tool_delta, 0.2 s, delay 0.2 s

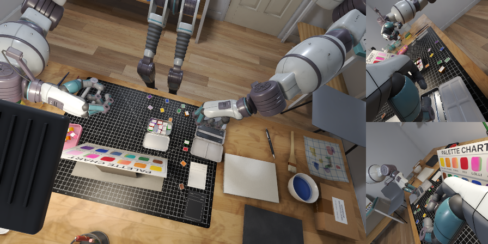R -164 503 359, 68 33 65, 63 18 -75, 6, tips 24 39 133, 26 77 135, 9 54 93. L 195 604 318, -7 99 -12, 99 6 -12, 10, tips 24 -37 133, 26 -80 136, 9 -55 93. Base. Camera 654, 15 87 47, 99 -17 0

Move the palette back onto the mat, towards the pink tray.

R504569552505469481499t500500500i500499500m500500500 L492588492500492500499t500500500i500501500m500500500 B500500500
